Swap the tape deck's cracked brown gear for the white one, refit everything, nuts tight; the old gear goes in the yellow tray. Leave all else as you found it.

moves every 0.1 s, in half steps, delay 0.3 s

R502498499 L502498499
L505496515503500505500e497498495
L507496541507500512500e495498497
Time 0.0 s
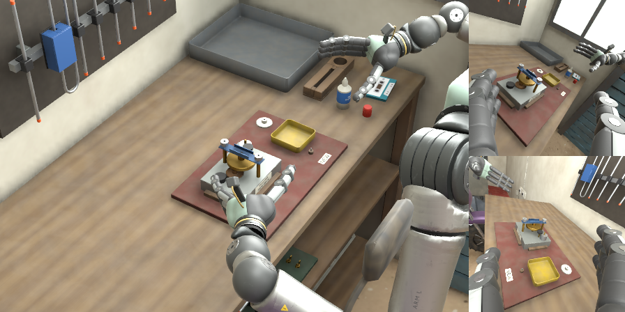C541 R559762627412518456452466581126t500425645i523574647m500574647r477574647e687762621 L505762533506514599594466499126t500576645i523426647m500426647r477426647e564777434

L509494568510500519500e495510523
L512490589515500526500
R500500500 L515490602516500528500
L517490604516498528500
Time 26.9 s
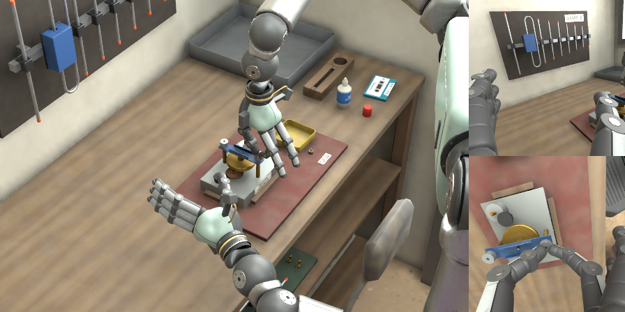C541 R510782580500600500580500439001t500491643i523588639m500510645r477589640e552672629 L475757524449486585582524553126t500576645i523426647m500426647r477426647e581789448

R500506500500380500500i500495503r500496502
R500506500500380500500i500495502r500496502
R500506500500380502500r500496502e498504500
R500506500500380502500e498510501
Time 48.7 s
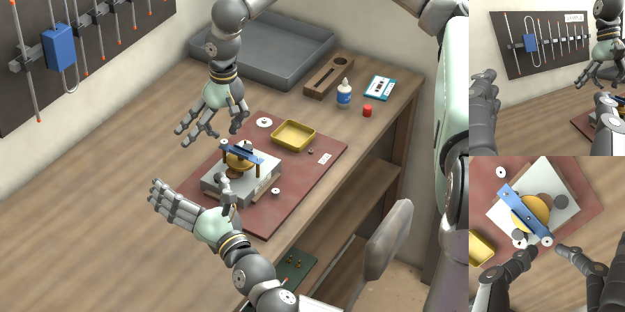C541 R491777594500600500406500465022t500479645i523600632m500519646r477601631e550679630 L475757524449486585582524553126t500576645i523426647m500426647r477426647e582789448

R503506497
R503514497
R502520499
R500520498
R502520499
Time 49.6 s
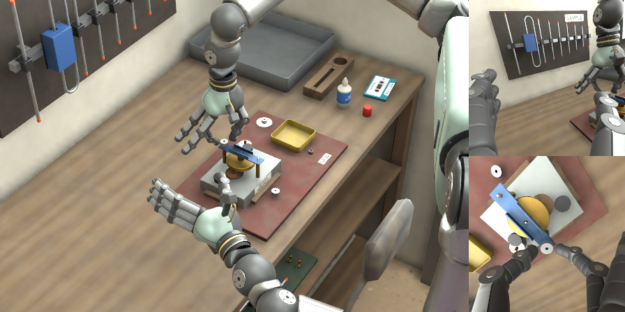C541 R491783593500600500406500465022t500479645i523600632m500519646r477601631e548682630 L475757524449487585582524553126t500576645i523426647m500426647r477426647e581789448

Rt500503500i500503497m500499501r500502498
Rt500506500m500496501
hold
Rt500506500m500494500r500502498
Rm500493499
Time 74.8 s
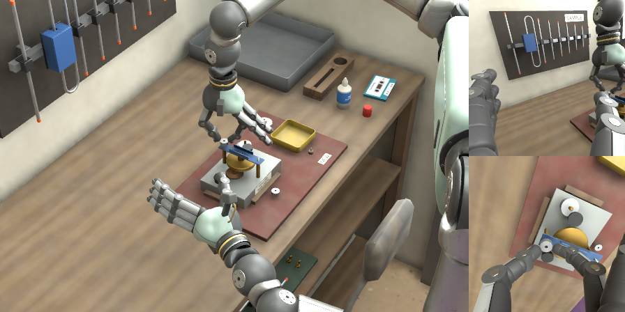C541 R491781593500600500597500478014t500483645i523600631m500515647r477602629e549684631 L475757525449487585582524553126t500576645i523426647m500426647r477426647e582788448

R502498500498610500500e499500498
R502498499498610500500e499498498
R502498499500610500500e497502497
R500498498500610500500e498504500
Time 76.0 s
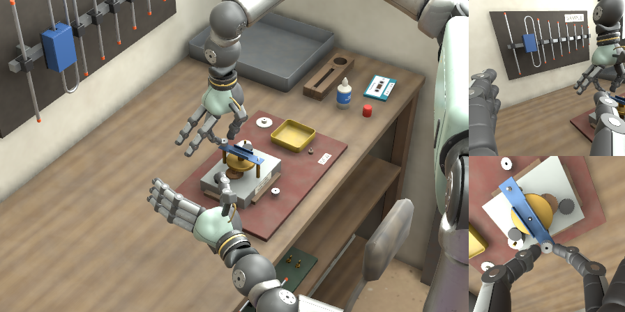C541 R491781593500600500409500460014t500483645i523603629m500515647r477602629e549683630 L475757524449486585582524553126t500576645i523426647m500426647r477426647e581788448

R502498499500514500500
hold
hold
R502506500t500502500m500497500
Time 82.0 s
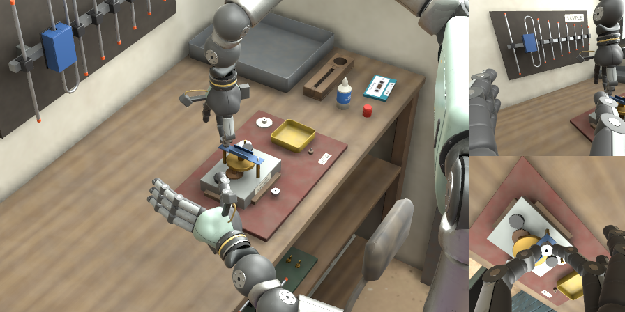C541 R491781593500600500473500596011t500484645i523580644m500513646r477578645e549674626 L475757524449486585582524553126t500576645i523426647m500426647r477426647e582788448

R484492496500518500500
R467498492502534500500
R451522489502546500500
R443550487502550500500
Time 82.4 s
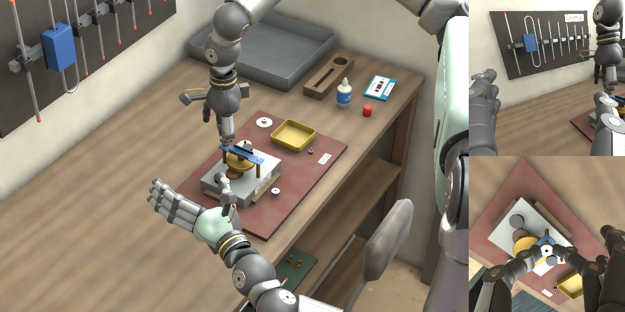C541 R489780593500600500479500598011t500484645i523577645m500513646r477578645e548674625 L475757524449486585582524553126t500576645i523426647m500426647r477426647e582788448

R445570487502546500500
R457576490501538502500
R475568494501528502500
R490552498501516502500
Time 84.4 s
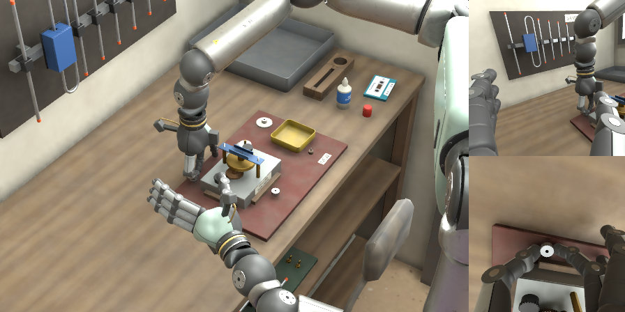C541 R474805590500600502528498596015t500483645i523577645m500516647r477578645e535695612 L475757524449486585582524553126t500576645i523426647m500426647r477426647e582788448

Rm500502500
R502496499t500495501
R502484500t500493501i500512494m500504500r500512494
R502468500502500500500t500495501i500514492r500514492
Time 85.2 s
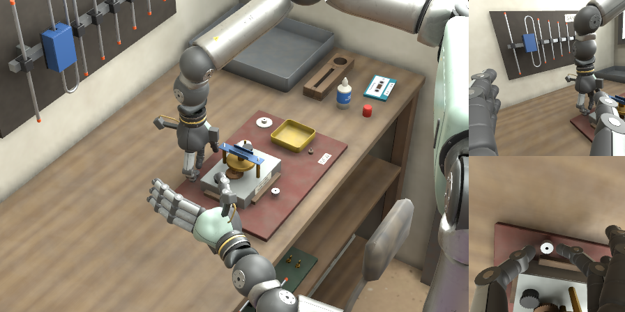C541 R474802590500600502528498596029t500474645i523586641m500521646r477586641e535693613 L475757524449486585582524553126t500576645i523426647m500426647r477426647e582788448

R551432493514516528500r500504497
R559448493516518530500i500503497
R565466493515518532500
R568478489515518532500i500504496e510474500
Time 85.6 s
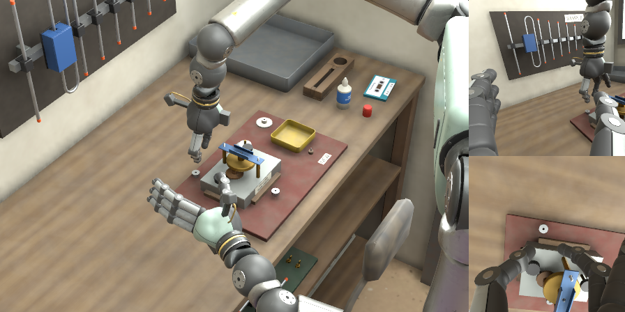C541 R479785589488599510535495594029t500475645i523601631m500522646r477600631e542682621 L475757524449486585582524553126t500576645i523426647m500426647r477426647e582788448

R566492489513518532500i500504496
R560502491509516531500
R543506493507510522500e481496469
R528508496505506513500e481490467
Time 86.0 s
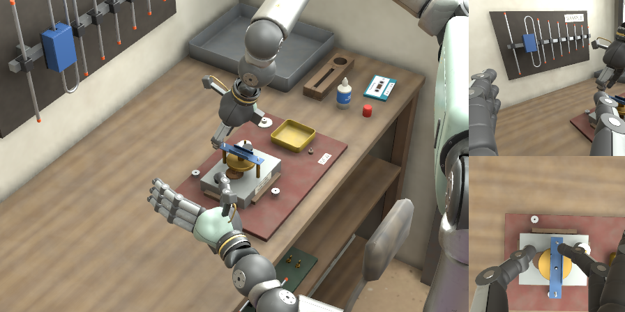C541 R492777588467591524549495587029t500476645i523600632m500522646r477603629e548674625 L475757524449486585582524553126t500576645i523426647m500426647r477426647e581788448

R513504499503504507500e488494479
Re497500495
hold
hold
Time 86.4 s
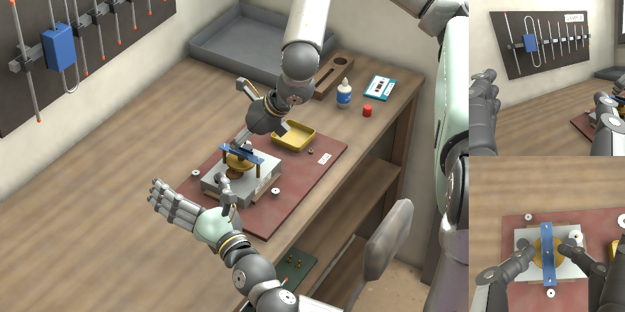C541 R501778586453582532556500583029t500476645i523599632m500522646r477603629e544672618 L475757524449486585582524553126t500576645i523426647m500426647r477426647e581788448

R504506499
R504516499500498500500
R502522500
R502524500
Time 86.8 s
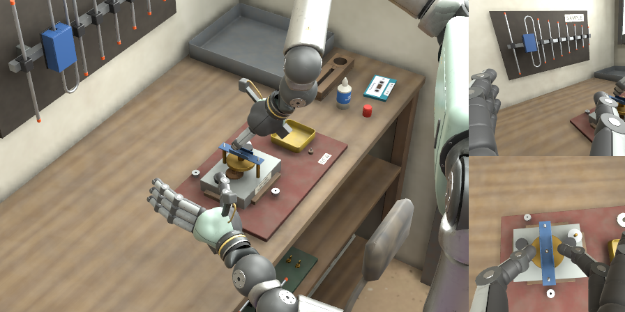C541 R501778587453582533557500582029t500476645i523599632m500522646r477603629e544672618 L475757524449486585582524553126t500576645i523426647m500426647r477426647e581788448

R502520500
R502516500t500502500i500503497m500499500
R502512499t500505500m500495500
R502506499
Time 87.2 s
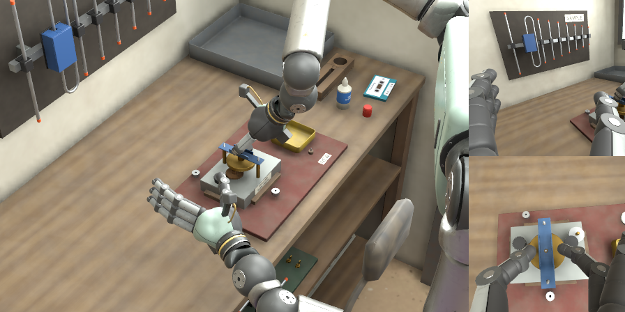C541 R501782587453582532556500583029t500476645i523599632m500522646r477603629e542676618 L475757524449486585582524553126t500576645i523426647m500426647r477426647e581788448

Rt500505500m500495500
Rt500501500m500495500
Ri500504496m500495500
Rt500503499m500497499
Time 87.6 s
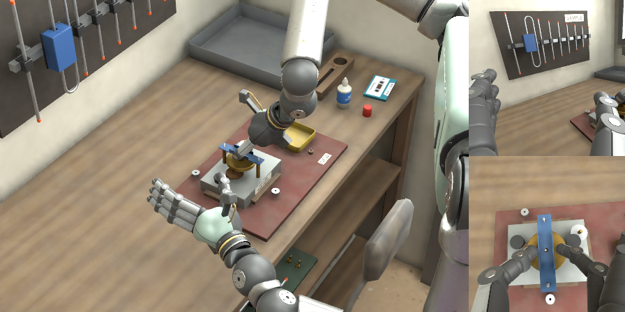C541 R501785586453582532556500583022t500479645i523599633m500519646r477603629e541678617 L475757524449486585582524553126t500576645i523426647m500426647r477426647e581788448

Rt500507498i500502498m500492497r500498502
Rt500512496i500499501m500487494r500494505
R502496500t500512496i500496503m500485494r500492506
R502490500t500512496i500495504m500485494r500493506
R502482500i500494504r500494505
R502476500i500494504r500493505
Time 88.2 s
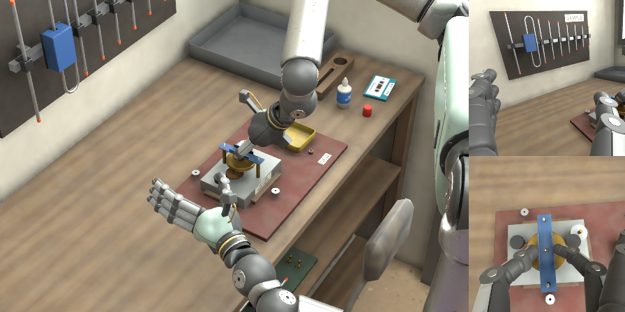C541 R501785586453582532556500583017t500481645i523597634m500516646r477601631e541678618 L475757524449486585582524553126t500576645i523426647m500426647r477426647e581788448

R514476501500506500500r500494504e504474491
R534478502498518500500i500495503e499460469
R559486503499528498500i500495503r500496502e494450445
R581502506499534498500r500495503e487458431
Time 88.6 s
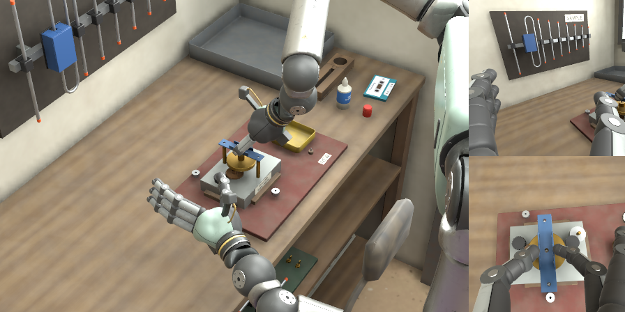C541 R501782587453582532556500583017t500481645i523590639m500516646r477593638e543676618 L475757524449486585582524553126t500576645i523426647m500426647r477426647e581788448

R592522509500538498500i500496502r500495503e478474419
R594538511500538498500r500495503e469508421
R584556509502534500500e460542435
R570572508502530500500i500497501r500498501e458558425
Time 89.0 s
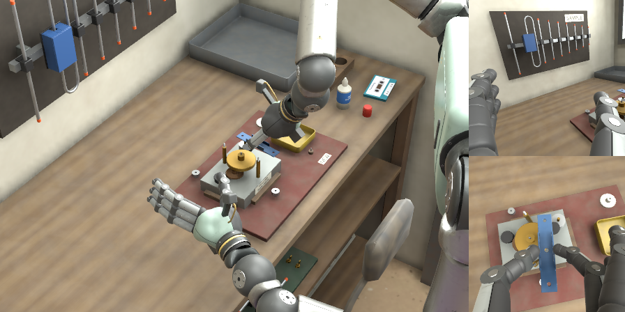C541 R513780588460583539570500571017t500481645i523585642m500516646r477586641e541666608 L475757524449486585582524553126t500576645i523426647m500426647r477426647e581789448

R550578505502524500500e463562430
R528568502502516500500i500497501
R515550499500510500500i500497501
R506532501
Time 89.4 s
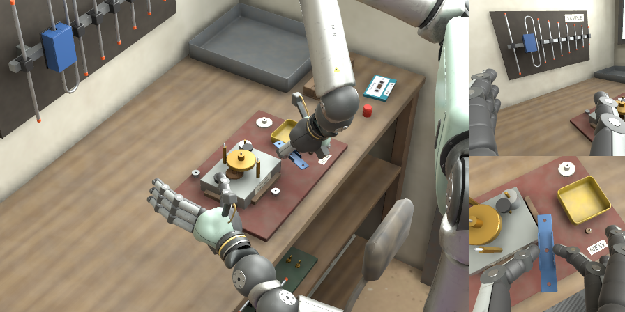C541 R531792590471582549586500551017t500481645i523582643m500516646r477582644e533673591 L475757524449487585582524553126t500576645i523426647m500426647r477426647e581788448

R504518501
R502512500
R500508500
hold
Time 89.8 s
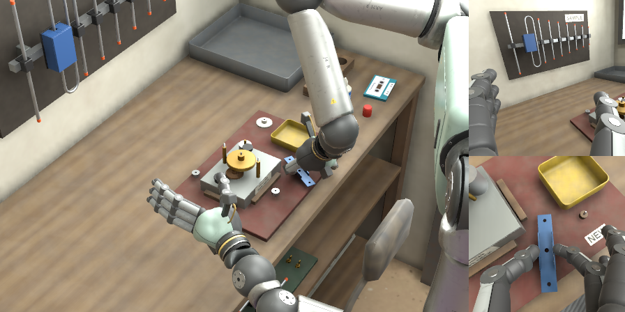C541 R535804590475582552590500544017t500481645i523578645m500516646r477582644e529684585 L475757524449486585582524553126t500576645i523426647m500426647r477426647e581788448

hold
hold
hold
Rt500505499m500491497
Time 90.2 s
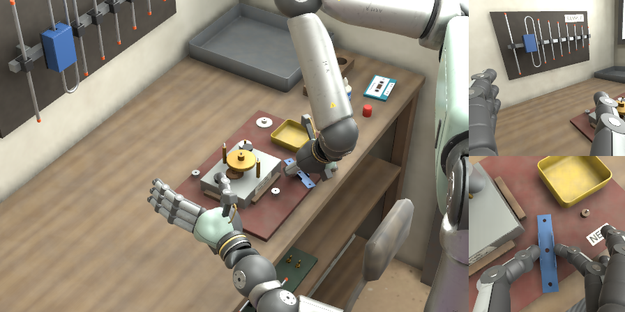C541 R535805590474582552590500544016t500482644i523578645m500517646r477582644e529685585 L475757524449486585582524553126t500576645i523426647m500426647r477426647e581788448

R502504500t500499500m500499500
Rm500501500
Rt500499500
Rt500498500m500501500
Rm500501500
Rt500496500m500503500
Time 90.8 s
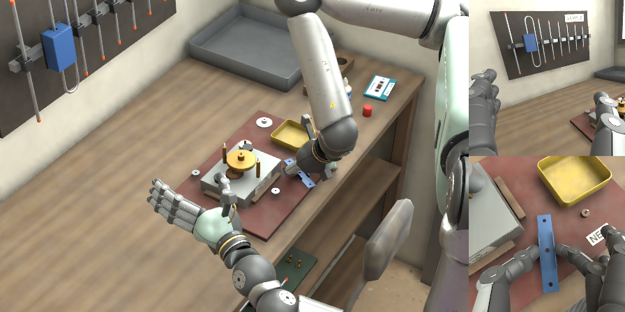C541 R535805590475582552590500544018t500482644i523578645m500518646r477582644e529685585 L475757524449486585582524553126t500576645i523426647m500426647r477426647e581788448

Rt500495501
R502496499t500493501m500505501
R502484499t500488502i500512494m500510501r500510494
R500462502500498500500t500492501i500513493m500505500r500512493
R496438501500496502500t500493501i500514492m500505500r500512492
R484426498500494502500t500494500i500513491m500506500r500510493
R470424495500492500500t500491500i500511492m500509500r500508493e534420522
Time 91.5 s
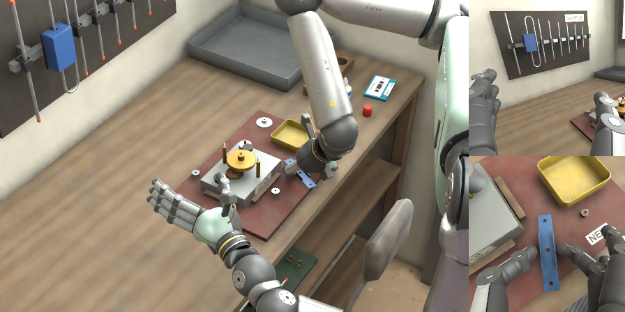C541 R535804590475582552590500544029t500476644i523580644m500523647r477583643e529684585 L475757524449486585582524553126t500576645i523426647m500426647r477426647e581788448

R454430494502490500500t500489500i500509493m500511500r500509492
R438442492502488500500t500488500m500512500
R426460491502486500500t500487500i500503497m500512500
R420478492501486502500m500510500
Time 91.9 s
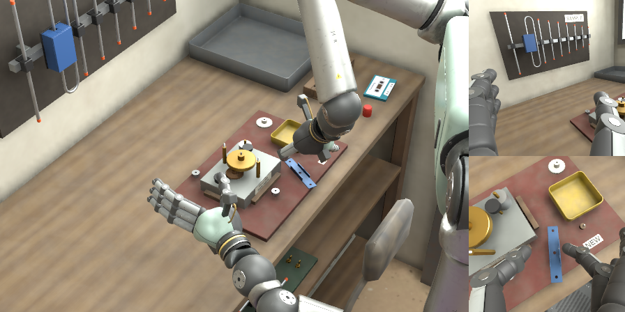C541 R529787590472582550587500549047t500467645i523598633m500532647r477596635e536665590 L475757524449486585582524553126t500576645i523426647m500426647r477426647e581788448

R420496490501486502500
R427512489501486502500
R443520491501490502500
R464522496501494502500
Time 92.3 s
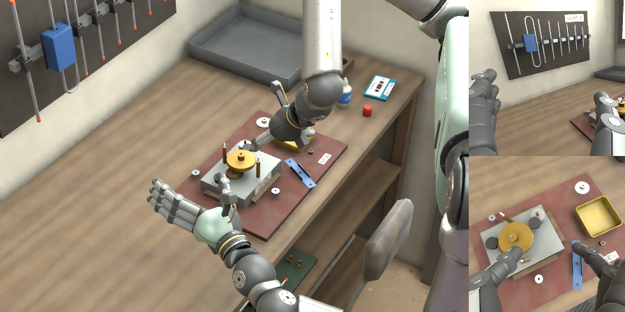C541 R515780588467581549583500556070t500455645i523602630m500543647r477598634e539661594 L475757524449486585582524553126t500576645i523426647m500426647r477426647e581788448

R484516498501496502500
R496506499
hold
hold
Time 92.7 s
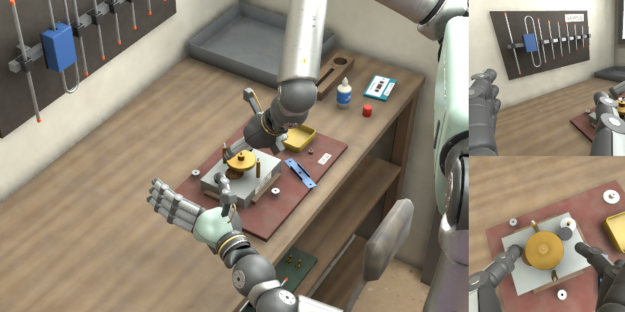C541 R502784586463580547578500562076t500453645i523602629m500546647r477598634e537666593 L475757524449486585582524553126t500576645i523426647m500426647r477426647e581788448

hold
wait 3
R503500503
hold
R502498500
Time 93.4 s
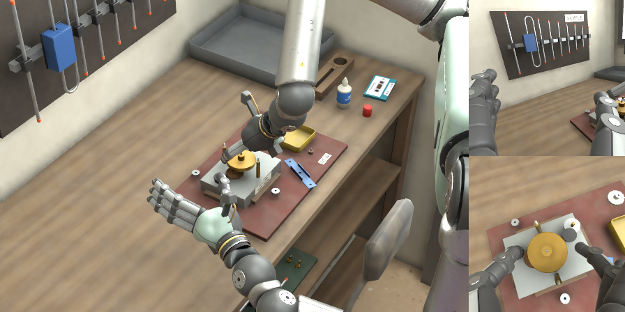C541 R501785586462580547578500563076t500452645i523602629m500546647r477598634e536666592 L475757524449486585582524553126t500576645i523426647m500426647r477426647e581788448

Re501496496
hold
hold
R502508500
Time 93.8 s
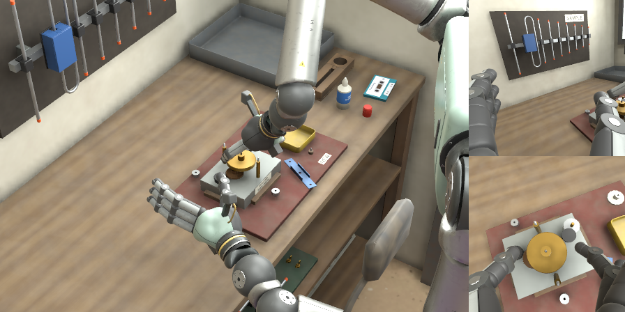C541 R501784586462580547578500563076t500452645i523602629m500546647r477598634e536666592 L475757524449486585582524553126t500576645i523426647m500426647r477426647e581788448

R500518500
R500524498500498500500
R502524499e488530506
R504522501e490534518
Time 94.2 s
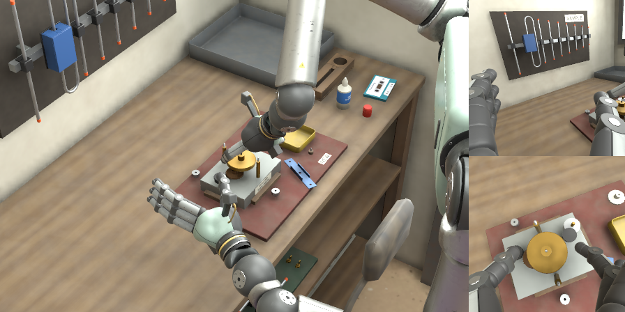C541 R501786586462580547578500563076t500452645i523602629m500546647r477598634e536668592 L475757524449486585582524553126t500576645i523426647m500426647r477426647e581789448

R502520500t500502500m500498500e491532514
R501512502t500505500m500495500e494520507
R502506500
Rt500504500m500495500
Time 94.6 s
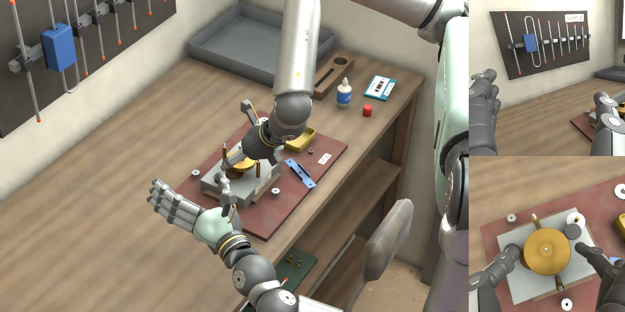C541 R501791586462580547577500563076t500453645i523602629m500546647r477598634e534672593 L475757524449486585582524553126t500576645i523426647m500426647r477426647e581788448

Rt500504500m500495500
Rt500504500m500495500
Rt500505500m500495500
Rt500501500m500499500
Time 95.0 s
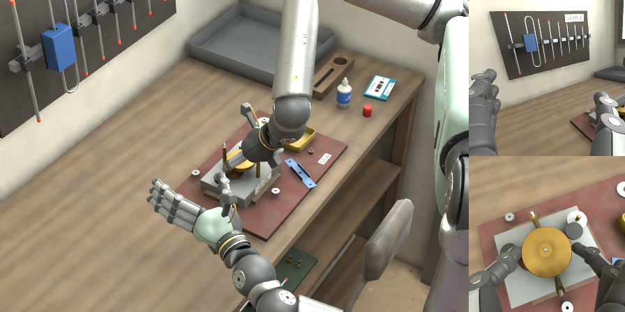C541 R501793586462580547577500563067t500457645i523602629m500541647r477598634e533675594 L475757524449486585582524553126t500576645i523426647m500426647r477426647e581788448

R502492500t500508499i500499501m500487498r500504497
R502484500t500517497i500497503m500474494r500501499
R502476500t500523495i500494505m500466490r500497503
R502470499i500494505r500493505
R502468499t500524495i500494505m500466490r500494505
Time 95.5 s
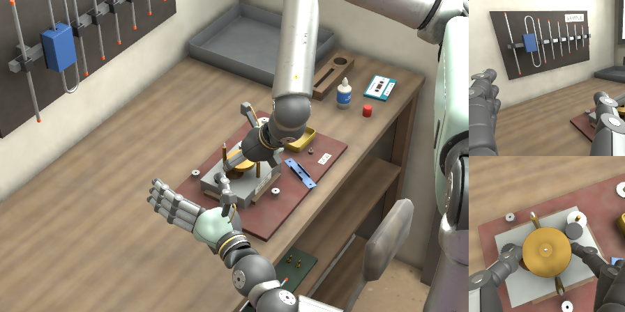C541 R501792586462580547577500563061t500459645i523602629m500538647r477599633e533675594 L475757524449486585582524553126t500576645i523426647m500426647r477426647e581788448

R501464502498500500500i500494505r500493505
R502456511494500492500i500493505r500493504
R501452523487498485500i500493504r500495503
R502456544479494475500i500493504r500495503e560482621
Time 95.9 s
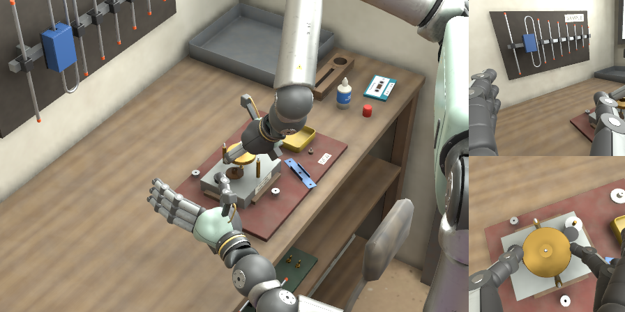C541 R501785586462580546577500564059t500460645i523595636m500537646r477593637e536669596 L475757524449486585582524553126t500576645i523426647m500426647r477426647e581788448

R503464560474492469500i500493504r500494503e574504642
R502478572470492469500i500493504e574528632
R499490574470492470500i500493504r500496502e567536608
R499502576470490470500i500494503r500496502e553538580
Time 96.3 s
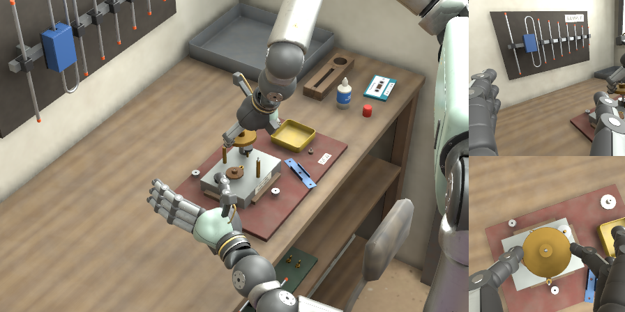C541 R501777592473590536575496566059t500460645i523587640m500537646r477587641e544664611 L475757524449486585582524553126t500576645i523426647m500426647r477426647e581788448

R501512574470490470500e537550562
R502526572469490472500
R501542568471492473500
R500556555475492476500e477560501
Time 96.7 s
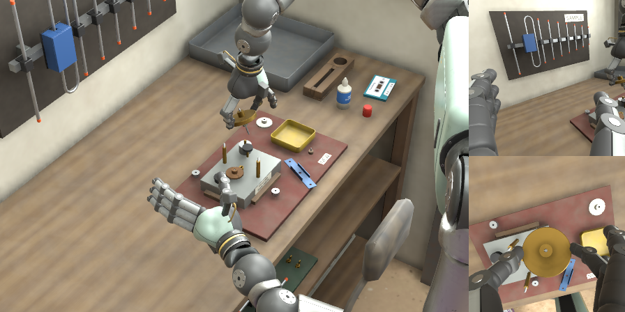C541 R501777608494599512570496571059t500460645i523580644m500537646r477581644e559670635 L475757525449487585582524553126t500576645i523426647m500426647r477426647e581789448

R500566543478492481500
R501566529483494486500
R499554514490496491500
R501536502495498497500
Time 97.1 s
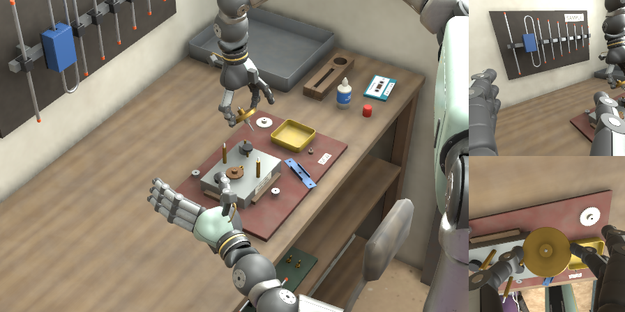C541 R502788622513599491565498576059t500460645i523579645m500537646r477579645e560682641 L475757525449487585582524553126t500576645i523426647m500426647r477426647e582788448

R502520499
R501510496
R501506496
R500502498e493514494
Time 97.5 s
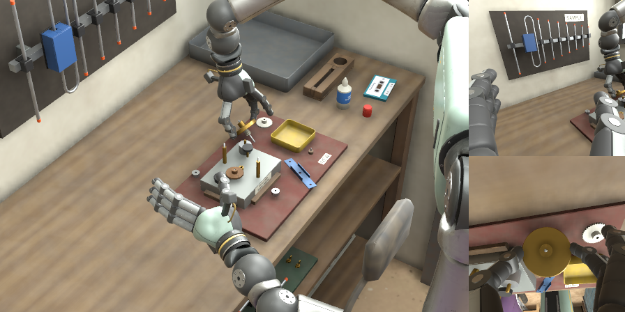C541 R502799625520597484563500578059t500460645i523579645m500537646r477579645e554692639 L475757525449487585582524553126t500576645i523426647m500426647r477426647e581789448

hold
hold
hold
R502502499500500500500t500518497i500499500m500473494r500499500
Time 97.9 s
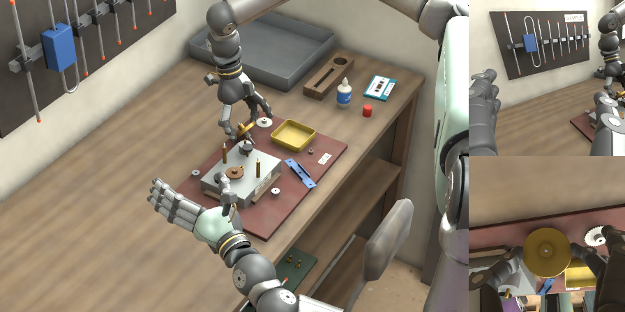C541 R502800625519597484563500578059t500460645i523579645m500537646r477579645e554693638 L475757524449486585582524553126t500576645i523426647m500426647r477426647e582788448

Rt500506499m500491499
Rt500499500i500501500m500500501r500501500
Ri500501500m500501500r500501500
Rt500499500
Rt500499500
R504496499t500492500i500507497m500507500r500506497
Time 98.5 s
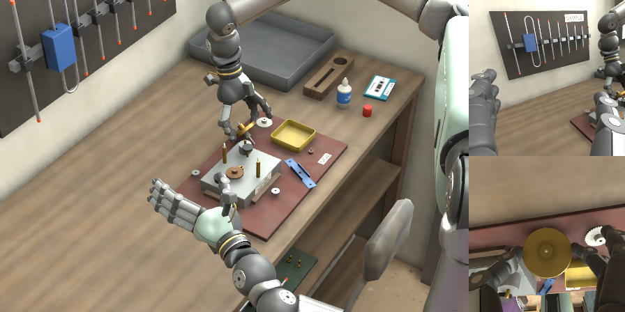C541 R502800625520597484563500578062t500459645i523579645m500539647r477579645e554694638 L475757524449487585582524553126t500576645i523426647m500426647r477426647e582788448

R504490499t500491500i500514492m500509500r500513492
R502482499t500493500i500514492m500507500r500517489
R500476498t500498500i500512492m500503500r500516489
R500468498t500495500i500513490m500498500r500513490
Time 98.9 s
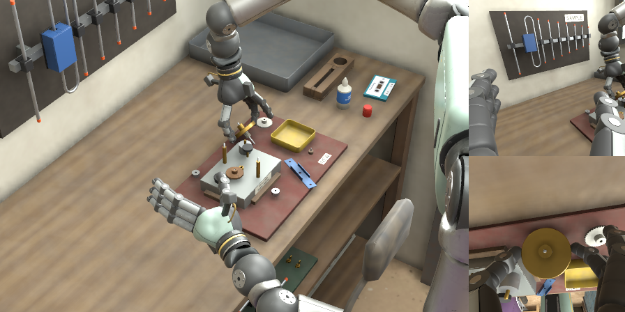C541 R502800625520597484563500578069t500455645i523583643m500542647r477582644e554694639 L475757525449487585582524553126t500576645i523426647m500426647r477426647e582788448

R502454492504500507500t500499500m500494500
R502440482511498515500t500503500m500491500
R503436468515498522500t500508500m500489500
R501440453518498527500t500511500m500488500
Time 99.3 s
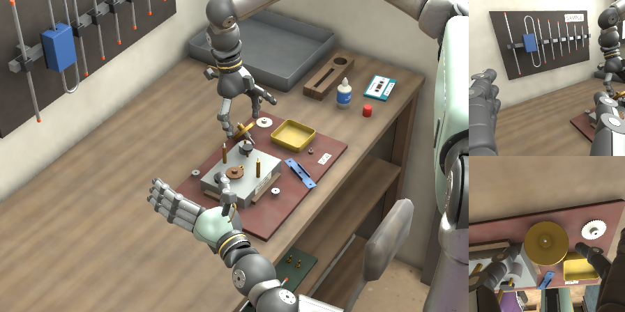C541 R502793624517597485563501578079t500449645i523600631m500545647r477601630e557690640 L475757525449487585582524553126t500576645i523426647m500426647r477426647e582788448

R499454442520496529500t500511500m500488500
R498466436520496529500t500509500m500488500
R497478432522498530500t500509500m500488500
R498486430522498530500t500510500m500495500e475480474
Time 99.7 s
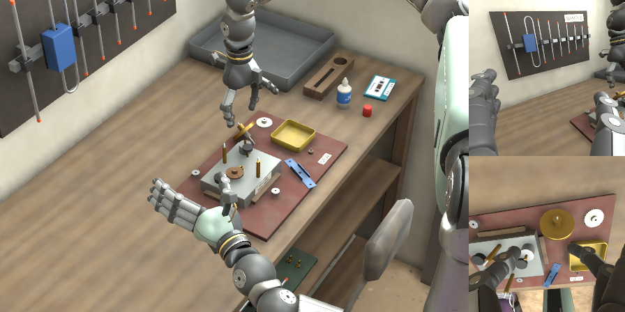C541 R501782617501600497561502579060t500456645i523603629m500534647r477603629e564684644 L475757525449486585582524553126t500576645i523426647m500426647r477426647e582788448

R498494428522496530500t500512500m500495500e461480462
R498502430522496530500t500512500
R498510430522498530500t500502499m500496499
R497520432522498528500t500507498i500498502m500486496r500496503
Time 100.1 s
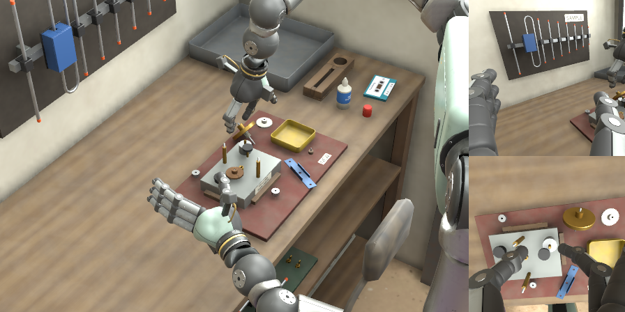C541 R500778603479597513559502581039t500466645i523603629m500523647r477603629e563679642 L475757525449486585582524553126t500576645i523426647m500426647r477426647e581788448

R498528438521498525500t500502500i500500499m500499500r500500501
R498532446517498522500t500504501m500503501e429508397
R501530461512498517500t500503501i500501499e446500405
R501522478508500510500e467504437
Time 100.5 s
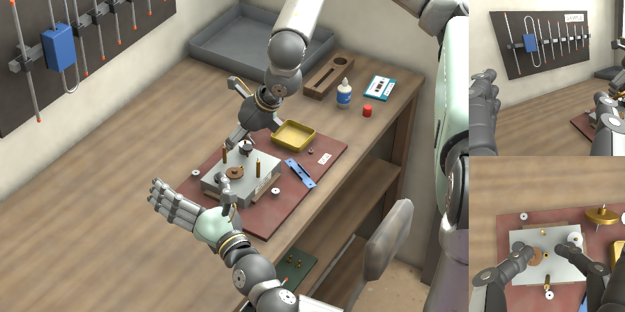C541 R498781588459587528557501582023t500474644i523602630m500515645r477601630e549678628 L475757524449486585582524553126t500576645i523426647m500426647r477426647e581788448

R502512490503500505500e484506470
Ri500504497
hold
Ri500502498
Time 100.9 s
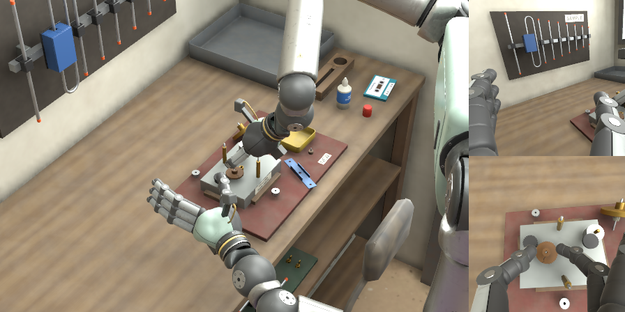C541 R498787581449579534556500583025t500477645i523600632m500520647r477602629e537679609 L475757524449486585582524553126t500576645i523426647m500426647r477426647e581789448

R502500500
R502506500
R501514502
R501520502
